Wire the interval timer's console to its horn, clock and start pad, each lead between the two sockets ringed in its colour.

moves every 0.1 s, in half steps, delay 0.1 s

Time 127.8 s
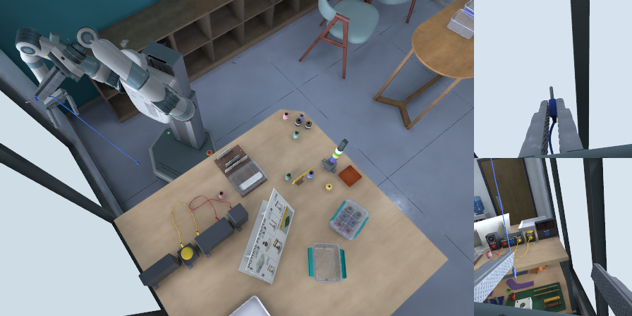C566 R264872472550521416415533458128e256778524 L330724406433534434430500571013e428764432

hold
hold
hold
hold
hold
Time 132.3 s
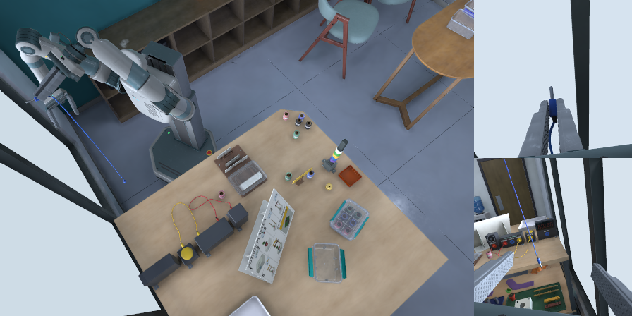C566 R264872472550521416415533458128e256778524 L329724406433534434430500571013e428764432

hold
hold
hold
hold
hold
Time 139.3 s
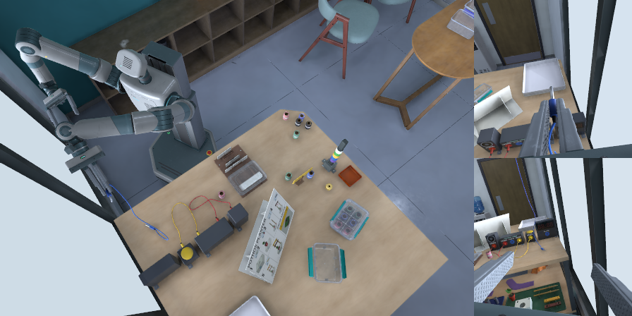C566 R264872472550521416415533458128e256777524 L376789340547555431417500444013e422775415

L524618530509488509500e527508488
L538618525508492507500e539508487
L547614523506496504500e549514481
L555612522506498502500e558524472
L559610518506500502500e560530470
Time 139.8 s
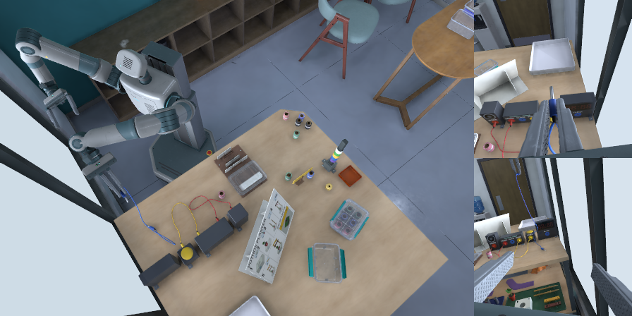C566 R264872472550521416416533458128e256777524 L381817347550561438422499437013e429777413

L561610516e562532470
L563606516
L565606516502500502500
L565606518504502502500
L565606518e559554464
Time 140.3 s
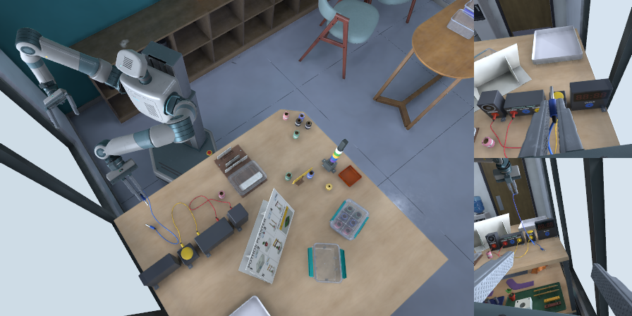C566 R264872472550521416415533458128e256778524 L394842351549563439422500437013e444784407

L563606516504502502500
L563606516
L563606516
L563606516502502500500e546554473
L563606516e544554475
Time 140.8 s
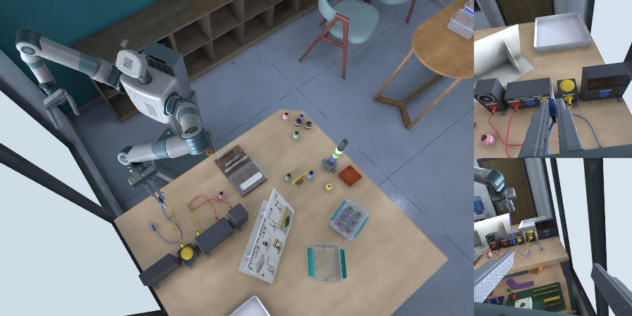C566 R264872472550521416415533458128e256778524 L409867354547564439421500439013e458796400

L563606518502502502500e544558477
L563606518502502502500e552580472
L563606516502502502500e558596470
L563606516502502502500e562612472
L561606516e564616478
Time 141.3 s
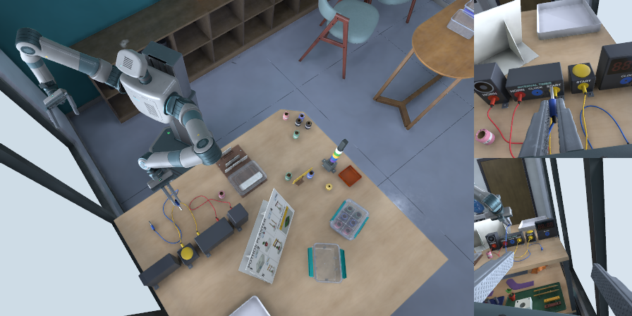C566 R264872472550521416415533458128e256778524 L423892358545565439420500440013e470812394

L561606514502502502500e567618491
L560602504e568618501
L557598494502502500500e568620509
L552590479e557604514
L546582469e549584517
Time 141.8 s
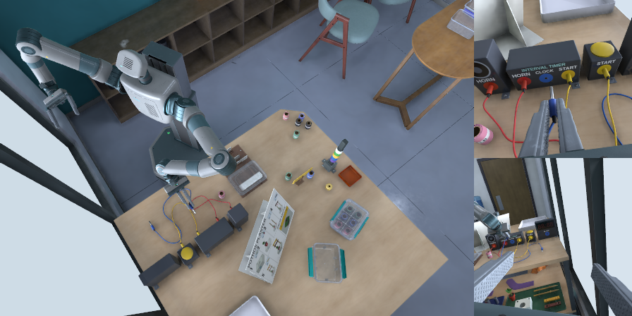C566 R264872472550521416415533458128e257778524 L437917359544567440419500441013e485839392

L537570462e539564517
L531558464
L524546470
L518534477
L511520487
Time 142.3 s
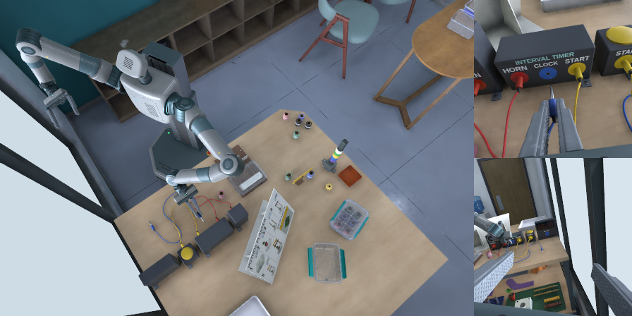C566 R264872471550521416415533458128e256778524 L445933351544567440419500441013e493854395

hold
hold
hold
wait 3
L498496502
hold
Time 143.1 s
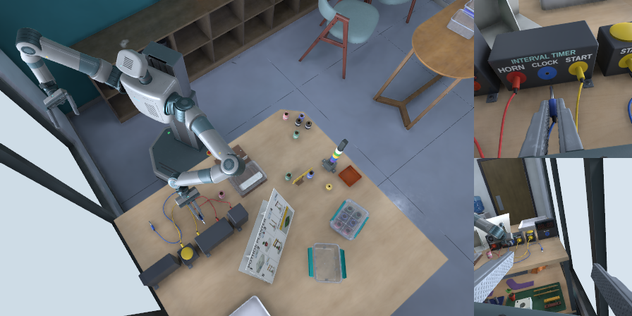C566 R264872471550521416415533458128e256778524 L447936349544567440419500441013e494855396

hold
hold
L515502489e515518511
L528504476500498502500e531526522
L534506470
